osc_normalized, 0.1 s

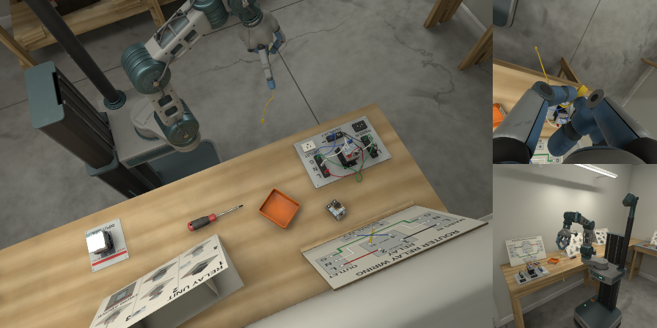R 496 -91 1193, 30 4 -95, 91 -32 27, 1, tips 0 -9 157, -24 0 99, 0 11 156, -127 0 135. Base. Camera 231 -737 1996, 8 38 -92, 93 -37 -7

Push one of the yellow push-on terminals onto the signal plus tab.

[0.000, 0.000, 0.000, 0.000, 0.000, 0.000, 1.00, 0.000, 0.000, 0.000, 0.000, 0.000, 0.000, 0.000, 0.000, 0.000, 0.000, 0.000, 0.000, 0.010, 0.000, 0.000]
